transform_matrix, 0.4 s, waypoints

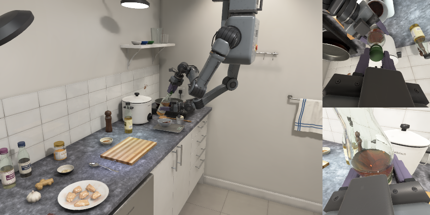R 548 -30 179, 95 31 -3, 31 -91 27, 68. L 471 -18 308, 46 -10 -88, 46 88 14, 31. Base. Camera -234 1686 708, 40 -87 -28, -91 -42 1
right matrix: -0.052 0.310 0.949 0.548 0.265 -0.912 0.312 -0.030 0.963 0.268 -0.035 0.179; gripper: 0.068
left matrix: -0.758 0.462 0.461 0.471 0.472 0.876 -0.102 -0.018 -0.451 0.140 -0.882 0.308; gripper: 0.031
base: 0.000 0.000 0.000

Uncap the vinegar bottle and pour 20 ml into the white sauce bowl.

right matrix: -0.034 0.324 0.946 0.550 0.291 -0.902 0.319 -0.034 0.956 0.286 -0.063 0.177; gripper: 0.058
left matrix: -0.761 0.468 0.450 0.464 0.479 0.872 -0.098 -0.005 -0.438 0.141 -0.888 0.325; gripper: 0.000
